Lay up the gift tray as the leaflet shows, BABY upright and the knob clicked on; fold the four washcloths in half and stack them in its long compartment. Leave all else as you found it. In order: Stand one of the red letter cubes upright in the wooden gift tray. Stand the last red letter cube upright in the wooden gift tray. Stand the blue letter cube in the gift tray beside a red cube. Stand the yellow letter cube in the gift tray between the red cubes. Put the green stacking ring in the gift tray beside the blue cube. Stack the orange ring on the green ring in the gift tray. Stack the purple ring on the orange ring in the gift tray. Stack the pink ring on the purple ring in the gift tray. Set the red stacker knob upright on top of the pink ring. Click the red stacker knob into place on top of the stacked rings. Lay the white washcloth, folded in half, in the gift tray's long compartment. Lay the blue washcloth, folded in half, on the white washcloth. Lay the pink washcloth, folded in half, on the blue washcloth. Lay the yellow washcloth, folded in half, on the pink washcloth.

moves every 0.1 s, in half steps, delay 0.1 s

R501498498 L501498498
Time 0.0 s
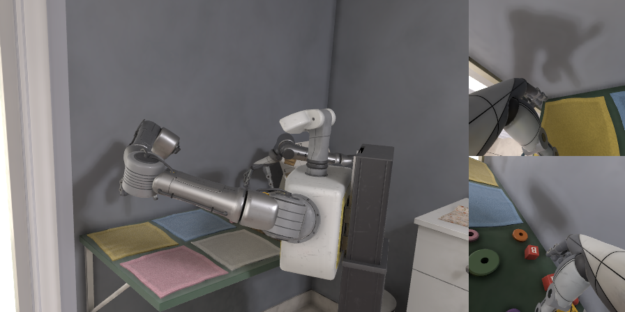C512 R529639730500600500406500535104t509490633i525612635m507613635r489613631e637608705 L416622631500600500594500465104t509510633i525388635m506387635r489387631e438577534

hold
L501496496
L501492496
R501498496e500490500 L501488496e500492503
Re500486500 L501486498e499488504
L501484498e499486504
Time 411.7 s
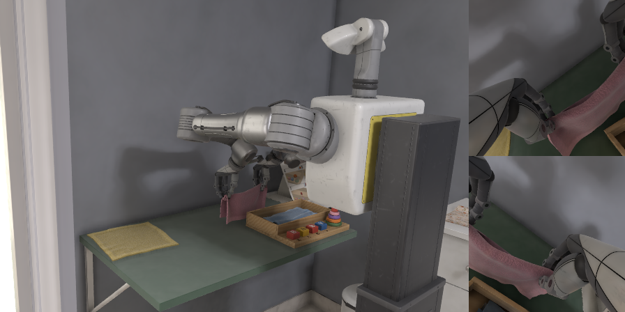C512 R531633701501600500435501576002t518545632i524563635m506563635r489559632e635566674 L495633672500600499564499424002t518456632i525437635m506437636r489442631e469550582

R561502542t501515494 L561502542t501485494
R561502542498502499500t501515494 L562502540t501485494
R561502542t501515494 L562502540t501485494
R559500541t501515494 L558502540t501485494
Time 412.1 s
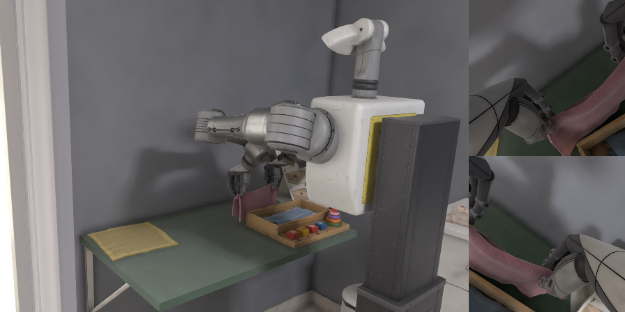C512 R543634711501600499436501577002t518545632i524563635m506563635r489559632e644561674 L508634681500600499564499423002t518456632i525437635m506437636r489442631e482552591

R557502537t501515494 L554502538t501485494
R548502532t501515494 L548502532t501485494
R543502526t501515494 L543502526t501485494
R532500520t501515494 L532500520t501485494
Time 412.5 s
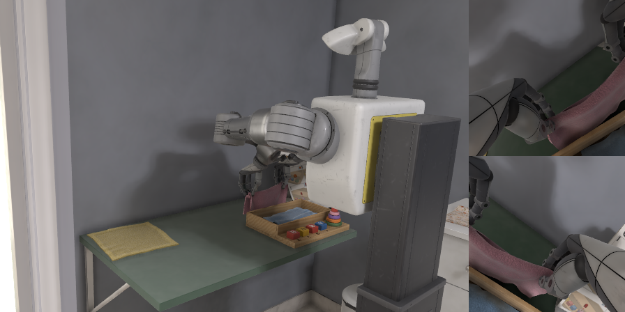C512 R555635719501600499436501577002t518545632i524563635m506563635r489559632e652558672 L519635689500600499564499423002t518456632i525437635m506437636r489442631e496554597

R524500515t501515494 L525500513t501485494
R514498508t501515494 L515498507t501485494
Rt501515494 Lt501485494
Rt501515494 Lt501485494
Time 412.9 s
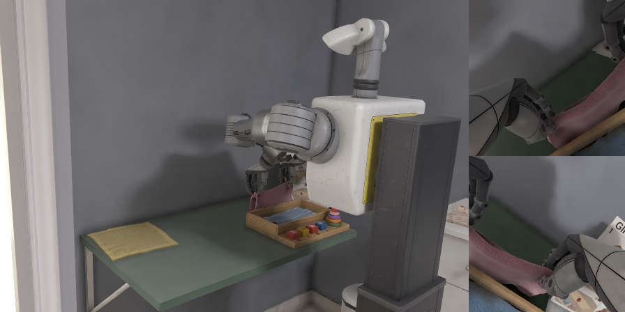C512 R560635723501600499436501577002t518545632i524563635m506563635r489559632e655557671 L525636693500600499564499423002t518456632i525437635m506437636r489442631e503556599

Rt501515494 Lt501485494
Rt501515494 Lt501485494
R502498497t501515494 Lt501485494
Rt501515494 Lt501485494
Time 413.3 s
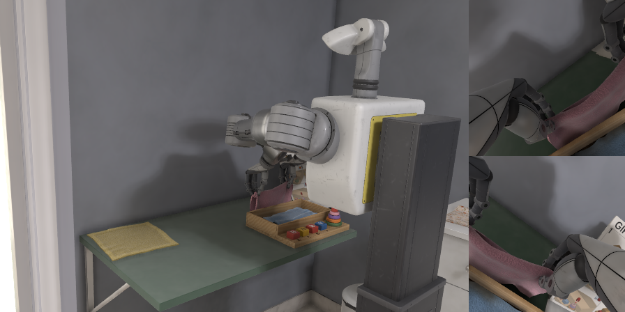C512 R560635723501600499436501577002t518545632i524563635m506563635r489559632e655557671 L525636693500600499564499423002t518456632i525437635m506437636r489442631e503556599

Rt501515494 L499498495t501485494
R499496497t501515494 Lt501485494
Rt501515494 L499496495t501485494
Rt501515494 Lt501485494
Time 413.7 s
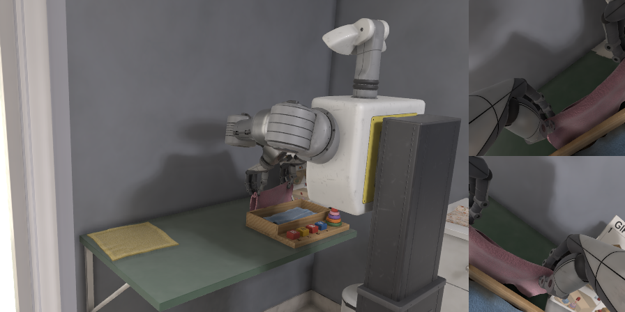C512 R560635723501600499436501577002t518545632i524563635m506563635r489559632e655557671 L524636693500600499564500423002t518456632i525437635m506437636r489442631e503556599

Rt501515494 Lt501485494
Rt501515494 L500498496t501485494
Rt501515494 Lt501485494
Rt501515494 Lt501485494
Rt501515494 Lt501485494
R502498492502500501500t501515494 L502498492t501485494
R507498488t501515494 L507498488t501485494
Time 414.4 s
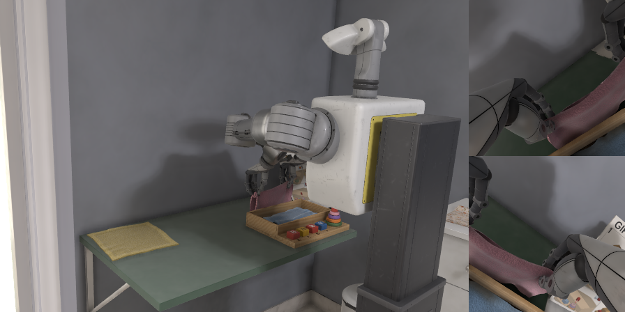C512 R560635723501600499436501577002t518545632i524563635m506563635r489559632e655557671 L525636693500600499564500423002t518456632i525437635m506437636r489442631e503555599

R512498484t501515494 L511498481t501485494
R515500479t501515494e512494496 L515498476t501485494
R518502474502500501500t501515494 L518500474502502501500t501485494
R522502469t501515494 L522502471t501485494
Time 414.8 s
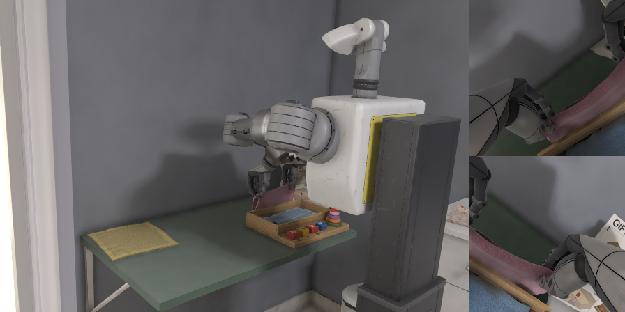C512 R563636720500600500436500577002t518545632i524563635m506563635r489559632e658556670 L527636690500600500564500423002t518456632i525437635m506437636r489442631e501555599

R526504469502500501500t501515494 L524504468501500503500t501485494
R524506468503500502500t501515494 L524506468501500503500t501485494
R523508470t501515494 L524508468503500502500t501485494
R523510470502500504500t501515494 L523510470503500502500t501485494e501512498
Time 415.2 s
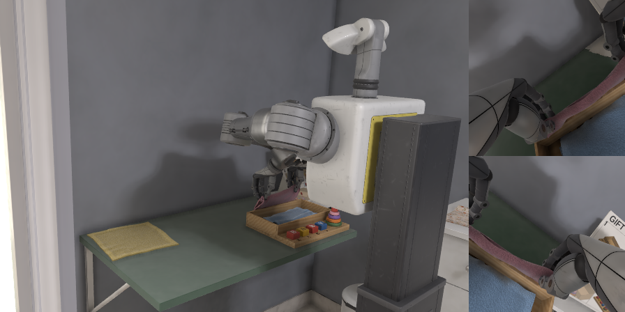C512 R568637714499600502436498577002t518545632i524563635m506563635r489559632e663556667 L532637684498600501564502423002t518456632i525437635m506437636r489442631e500554598

R523512470502500504500t501515494 L523512470503500502500t501485494e502516497
R523514470503500502500t501515494 L523514470t501485494e501528494
R522514471503500502500t501515494 L523514470502500504500t501485494e505530496
R522518471503500502500t501515494 L520516470502500504500t501485494e507528497
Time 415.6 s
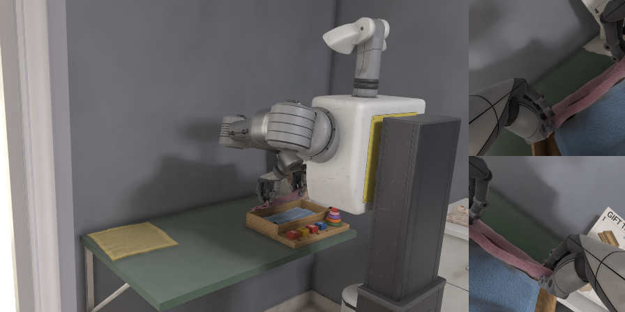C512 R572640709497600504436495577002t518545632i524563635m506563635r489559632e669557664 L537640678497600503564505423002t518456632i525437635m506437636r489442631e499557597

R522518471504500505500t501515494 L522518471504500505500t501485494
R521518473504500505500t501515494 L521518473505500503500t501485494
R521522473505500503500t501515494 L521520473505500503500t501485494
R518522474505500503500t501515494 L518520474504500505500t501485494e510530495
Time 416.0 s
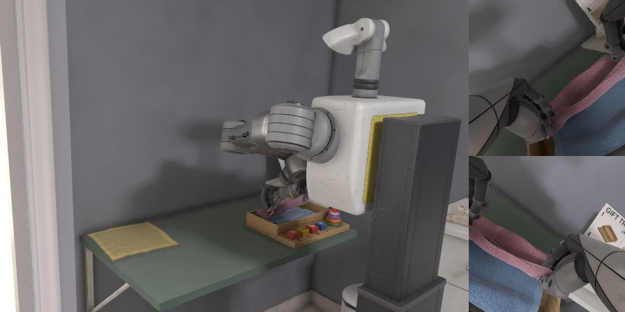C512 R577644704495600507436491577002t518545632i524563635m506563635r489559632e674560660 L541644673494600507564509423002t518456632i525437635m506437636r489442631e500561597

R517524475t501515494 L517522475502500504500t501485494e508542491
R515522479502500504500t501515494 L515522479503500502500t501485494e510538492
R513518482504500505500t501515494 L511520481503500502500t501485494
R511516486t501515494 L511516486505500503500t501485494
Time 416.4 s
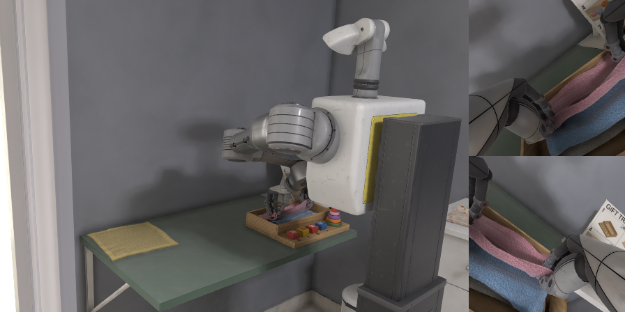C512 R580649700492599510436488576002t518545632i524563635m506563635r489559632e678564656 L544649669492599509564512424002t518455632i525437635m506437636r489442631e500567595

R509512489503500502500t501515494 L507512488t501485494
R505508491t501515494 L505508491t501485494
Rt501515494 L501504494t501485494
Rt501515494 Lt501485494
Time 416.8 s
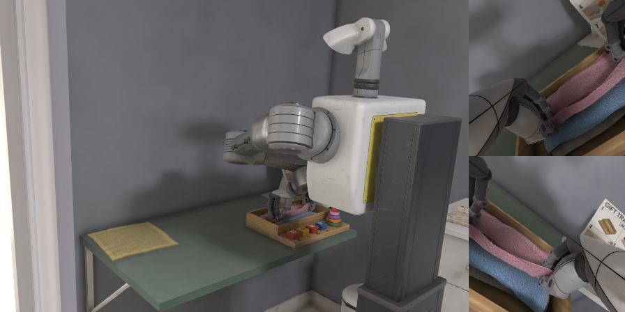C512 R582652698491599511437485576002t518545632i524563635m506563635r489559632e680567654 L546652668491599511563514424002t518455632i526437635m506437636r489442631e502569595

Rt501515494 Lt501485494
Rt501515494 L499496497502500501500t501485494
R499498497t501515494 Lt501485494
Rt501515494 Lt501485494
Rt501515494 Lt501485494
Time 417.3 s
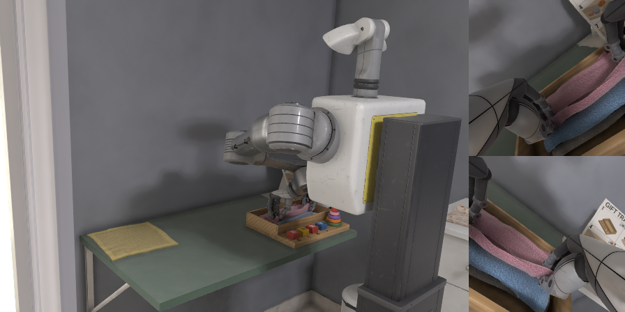C512 R582652698491599511437485576002t518545632i524563635m506563635r489559632e680568654 L546652668490599511563515424002t518455632i526437635m506436636r489442631e502569595

Rt501515494 Lt501485494
R498496496t501515494 Lt501485494
R496496495t501515494 Lt501485494
Rt501515494 Lt501485494
Rt501515494 Lt501485494
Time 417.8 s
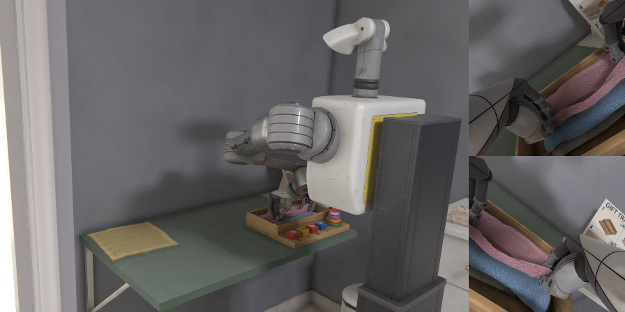C512 R581651698491599511437485576002t518545632i524563635m506563635r489559632e680568654 L546652668490599511563515424002t518455632i526437635m506436636r489442631e502569595

Rt501515494 Lt501485494
Rt501515494 Lt501485494
R502498497t501513495i499488496 Lt501487495i498511496m500506497
R503500495t500504498i500493498m500498499r500503500 L501500494t500495498i498506498m500503498r500497500
Rt498493501i500500499m500502500r500507500 L501500494498500499500t499506501i499499499m500499499r500492500
R501498494498500499500t498489502i500504500m500504501r500509500 L504500493t498510502i499496500m500497500r500490500
R504496493498500496500t498490502i500503500m500503501r500505500 L503496495497500498500t498509502r500494500
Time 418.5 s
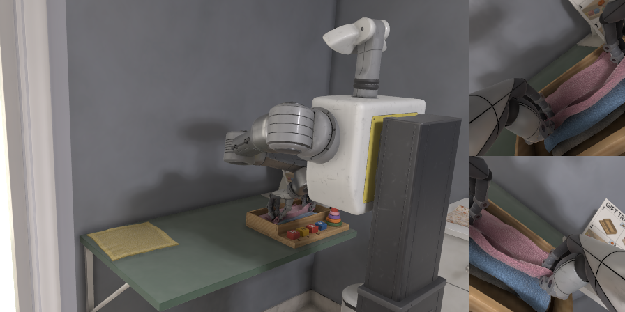C512 R581652697491599511437485576003t518544633i525563635m506564635r489562632e680568653 L546652667490599511563514424004t517457633i525437635m507436635r489439631e502569595

R504496493496500495500t498490501i500506500m500505500r500505500 L503496495497500498500t498511501i500494500m500495500r500494500
R501496494t499496500i500503500m500502500r500502500 L501496494496500495500t499504500i500497500m500497500r500497500
R501494494497500498500t499495500i500505500m500505500r500505500 L502496492t499505500i500495500m500495500r500495500
R504494493497500498500t500499500i500502500m500502500r500502500 L502494492497500498500t500501500i500498500m500498500r500498500
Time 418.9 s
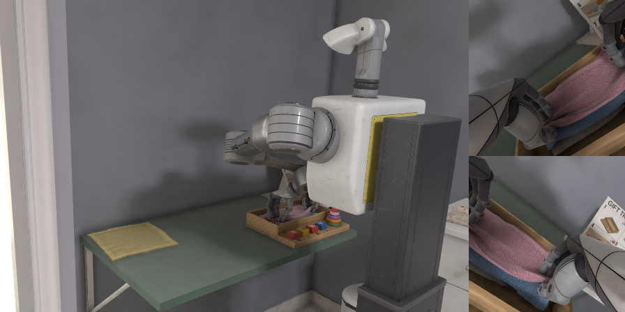C512 R582652696493599509436489576021t515532634i525569635m506569635r489569632e680566654 L547652667492599508564511424022t515469634i524431635m507431635r489431631e502569595

R505494491496500495500t499496500i500504500m500505500r500505500 L504494493497500498500t499504500i500496500m500496500r500496500
R505496491496500495500t500498500i500502500m500502500r500502500 L504496493496500495500t500502500
R504494493t499495500i500505500m500505500r500505500 L502496492496500495500t499505500i500495500m500495500r500495500
R504494493497500498500t500498500i500502500m500502500r500502500 L502496492497500498500t500502500i500498500m500498500r500498500
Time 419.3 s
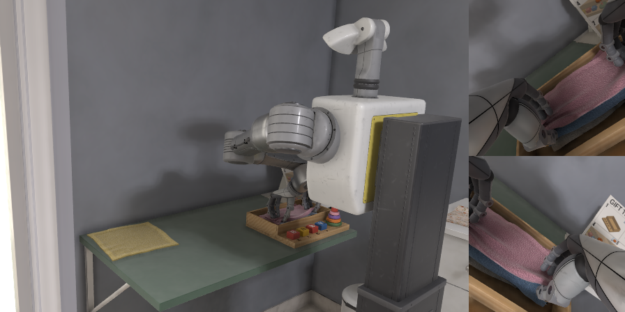C512 R583651695496600506436492577028t515528634i525572635m506573635r489573632e679564655 L548651665494600506564508423028t515472634i524427635m507427635r489427631e501569595

R502494492495500497500t499496500i500505500m500505500r500505500 L504494493497500498500t499504500i500496500m500496500r500496500
Rt500498500i500502500m500502500r500502500 L504494493497500498500t500502500i500498500m500498500r500498500
R503494495498500496500t499496500i500504500m500503500r500504500 L501494494496500495500t499503500i500496500m500496500r500496500
R503494495498500496500m500502500 L501494494
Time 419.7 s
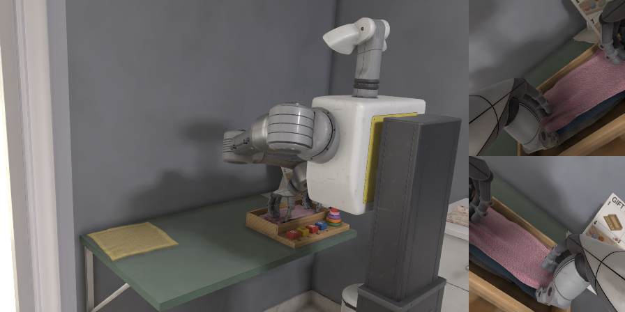C512 R584650694497600503436495577036t514525634i525577635m506577635r489578632e679562656 L548651664496600503564505423036t514475634i524423635m507423635r489423631e501568595

L500496496
hold
hold
hold
R498488499 L499488497
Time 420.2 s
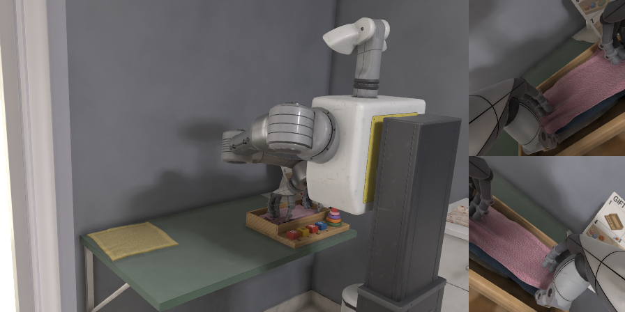C512 R584650694499600502436497577041t514522634i525579635m507579635r489580632e679561656 L549650664498600502564503423040t514477634i525421635m507420635r489420631e500568595

R497476498e495480509 L495476497
R492462498498500499500 L489462495498500499500
R484454495t500499500i500501500m500501500r500501499 L480456490t500502500i500499500m500499500r500499500
R471446489498500499500t499495500i500505500m500505500r500505499 L468448487498500499500t499505500i500496500m500496500r500496500
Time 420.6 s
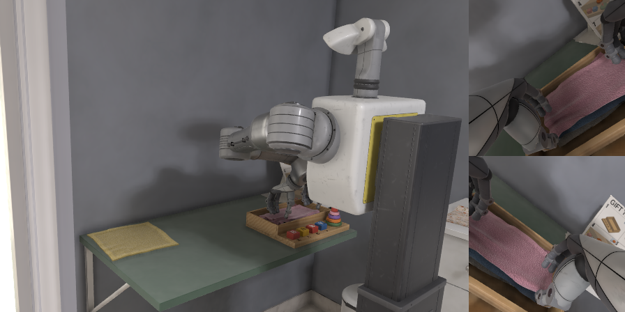C512 R583645694499600502436498577041t514522634i525579635m507579635r489580632e679557658 L547645664498600501564502423040t514477634i525420635m507420635r489420631e498566595

R460442485498500499500t499492500i500508500m500508500r500508500 L457444483497500498500t499508500i500492500m500492500r500492500e452474487
R454446484498500496500 L450446481t499507500
R452454482 L450456481
R457464483 L457466483498500499500
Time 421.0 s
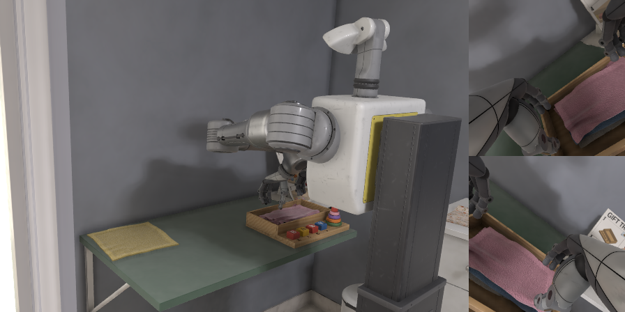C512 R575634692501600500436500577056t513515634i525587635m507587635r489587632e675553661 L539635661499600500564500423056t513485634i525413635m507413635r489413631e488560592

R463472484 L464472485
R472480488 L472478488
R478484489 L480484490
L488492493
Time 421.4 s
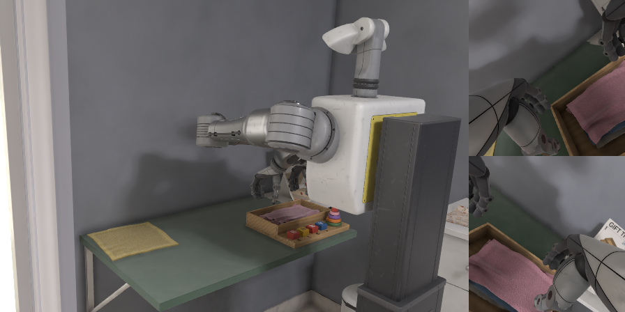C512 R568630689501600500436500577057t513514634i525587635m507587635r489588632e670554664 L532630658500600499564500423057t513486634i525413635m507412635r489412631e480555589

L496496495
R499498497498500499500
hold
R499498497500500500500
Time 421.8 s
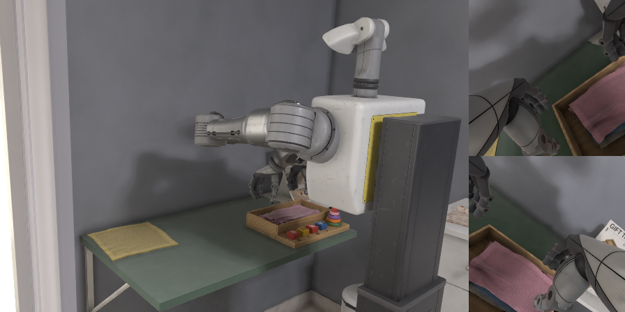C512 R567629689501600499436501577057t513514634i525587635m507587635r489588632e669554664 L531629658500600499564499423057t513486634i525413635m507412635r489412631e479554588

hold
hold
B501501500
B506507500
B515518500
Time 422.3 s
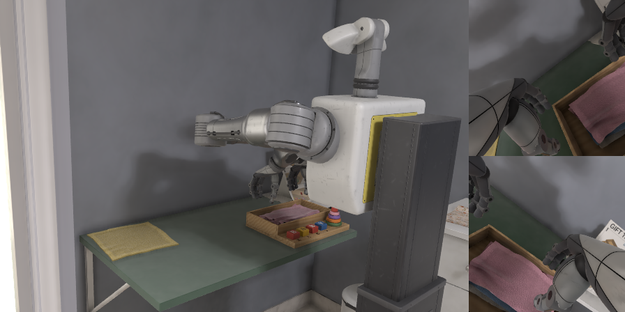C512 R567629689501600499436501577057t513514634i525587635m507587635r489588632e669554664 L531629658500600499564499423057t513486634i525413635m507412635r489412631e479554588

B523528500
B525530501
B520524501
hold
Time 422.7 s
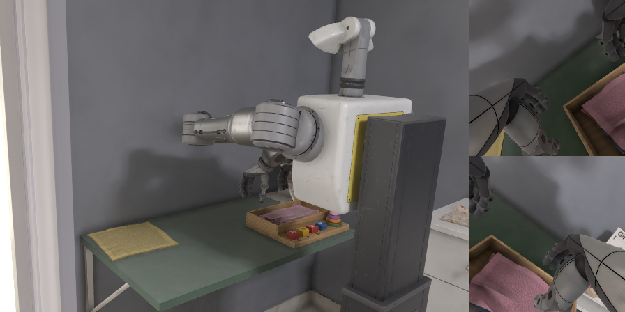C512 R554629689501600499436501577057t513514634i525587635m507587635r489588632e656554665 L518629658500600499564499423057t513486634i525413635m507412635r489412631e466554588

R517496499
hold
hold
hold
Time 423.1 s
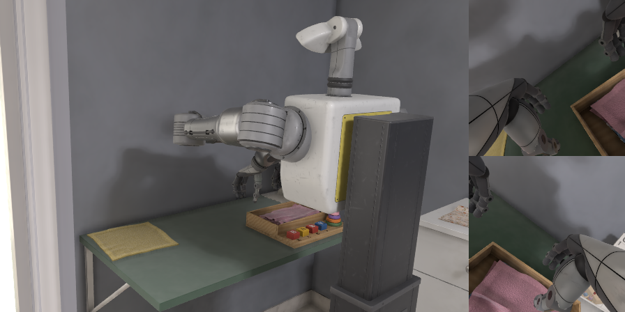C512 R552629689501600500436501577057t513514634i525587635m507587635r489588632e654553664 L516629658499600499564500423057t513486634i525412635m507412635r489412631e463554588

hold
hold
hold
hold
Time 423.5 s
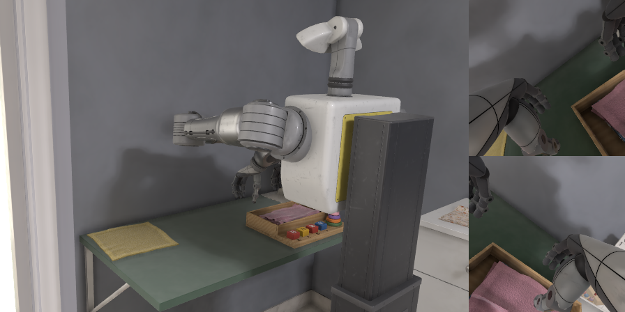C512 R550629689501600499436501577057t513514634i525587635m507587635r489588632e653554665 L514629658500600499564499423057t513486634i525412635m507412635r489412631e463554588

hold
R497498498t500501500i500499500m500499500r500499500 L497498498t500499500i500501500m500501500r500501500
R484496492t500497500i500503500m500503500r500503500 L483498494t500503500i500497500m500497500r500497500
R472494488t499494500i500506500m500506500r500506500 L471496489t499506500i500494500m500494500r500494500
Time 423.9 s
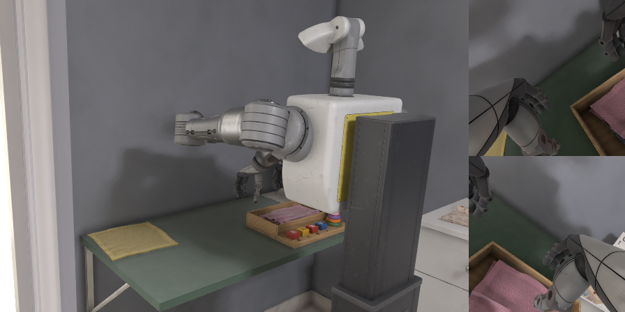C512 R551629689501600499436501577057t513514634i525587635m507587635r489588632e653554665 L515629658500600499564499423057t513486634i525413635m507412635r489412631e463554588

R457492483t499491500i500509500m500509500r500509500 L454492483t499509499i500491500m500491500r500491500
R441492478 L442492481
R422492474502502501500 L423492476501502498500t499504500
R411494469 L410492471
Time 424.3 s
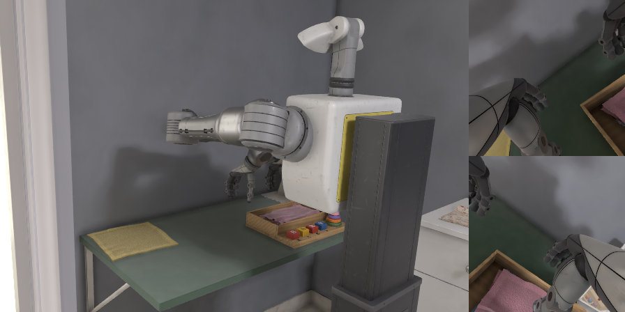C512 R543628686501600499436501577072t511507634i525595635m507595635r489596632e646559667 L506628655500600499564500423072t511493634i525404635m507404635r489404631e456553584

R404494465e408544523 L402494468
R404496465e403538520 L403496466500500500500
R405496463e402536515 L403498466
R405498463502502501500e399536508 L403498466
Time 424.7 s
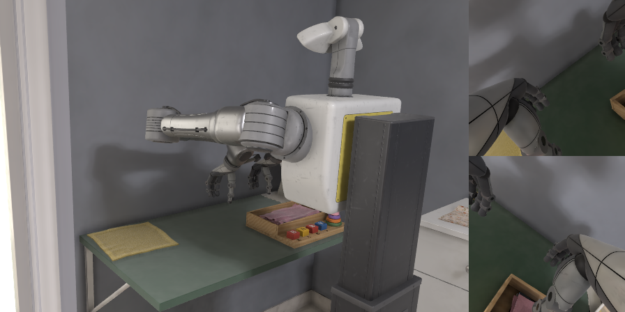C512 R524627680501600500437501577074t511505634i525596635m507596635r489597632e628568672 L487628650500600500563500422075t511495634i525404635m507403635r489403631e443549572

R405498463 L404498465500502500500
R407500464 L404500465
R407500464 L404502465
R405502463e396520490 L404502465
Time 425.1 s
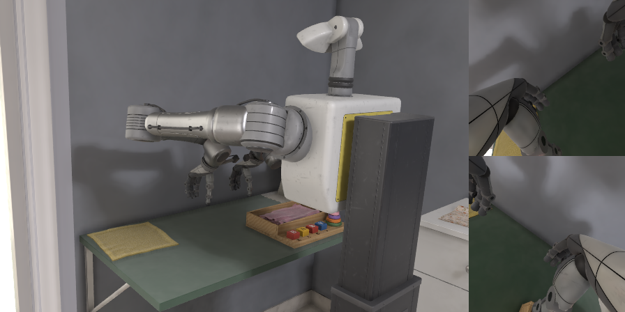C512 R504628673500600500437500578075t511505634i525596635m507596635r489597632e608574673 L467628643500600500562500422075t511495634i525404635m507403635r489403631e432547558

R405502463e396514486 L404502465
R407502464500502500500e399514481 L404502465500502500500
R407502464e401514474 L404504465
R407504464501502503500e401510470 L406504466
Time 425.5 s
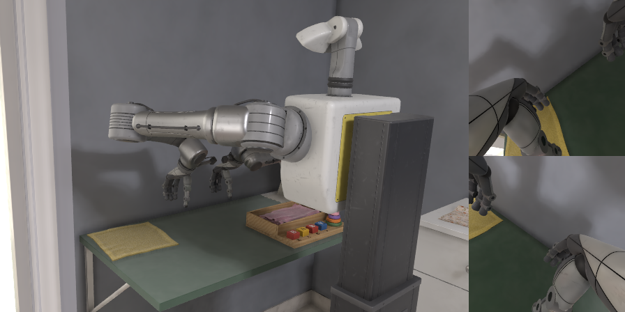C512 R485629666501600500438501578075t511505634i525596635m507596635r489597632e587578670 L447629637500600500562499422075t511495634i525404635m507403635r489403631e425544545

R407504464e404506465 L406506466
R410506463e407506460 L406506466
R408508462e406504454 L407508464502502501500
R409510465e408500451 L409508465
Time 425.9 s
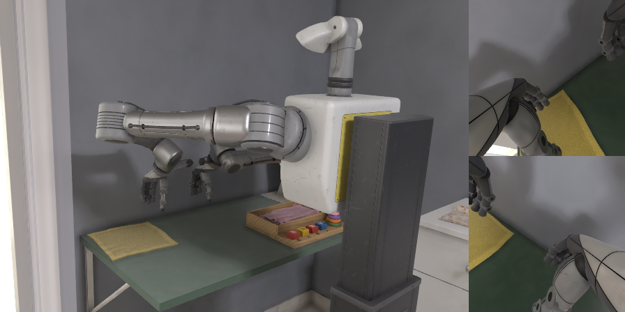C512 R465630659501600500439501579075t511505634i525596635m507596635r489597632e568579663 L428630630500600499562499421075t511495634i525404635m507403635r489403631e421543533

R409512465502502501500e410498445 L406512466
R410514466e411498438 L408514467
R410520466e414498431 L409518468500500500500
R414524468e418498424 L414526468
